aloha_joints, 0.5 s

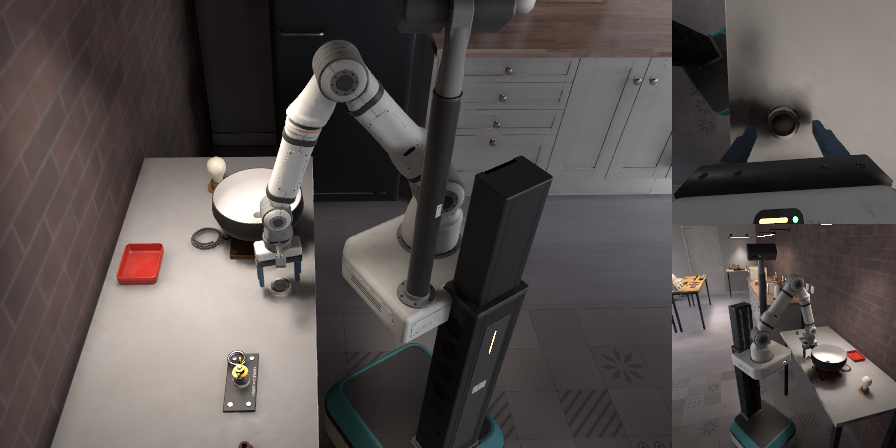R joints -68 32 132 0 16 86, 206 357 41, 0 1 -100, 32 95 1, 80. Torso joints 568. Base. Camera -765 840 1191, 62 -42 -67, -54 -84 2
[-1.184, 0.553, 2.299, 0.000, 0.282, 1.507, 0.73, 0.568, 0.000, 0.000, 0.000]

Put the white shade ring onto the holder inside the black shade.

[-1.180, 0.576, 2.302, 0.002, 0.257, 1.397, 0.73, 0.568, 0.000, 0.000, 0.000]
